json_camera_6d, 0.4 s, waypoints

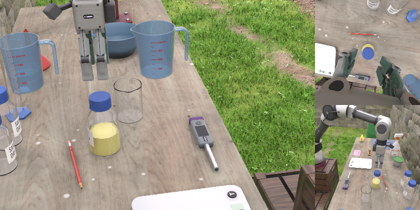R -127 -83 893, 3 86 52, -8 -51 85, 64. Camera 608, -3 -85 -52
{"arm": {"position": [-0.127, -0.083, 0.893], "rotation": [-0.996, 0.066, -0.058, -0.083, -0.514, 0.854], "gripper": 0.064}}

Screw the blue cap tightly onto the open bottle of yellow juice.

{"arm": {"position": [-0.128, -0.096, 0.885], "rotation": [-0.997, 0.060, -0.057, -0.080, -0.511, 0.856], "gripper": 0.111}}
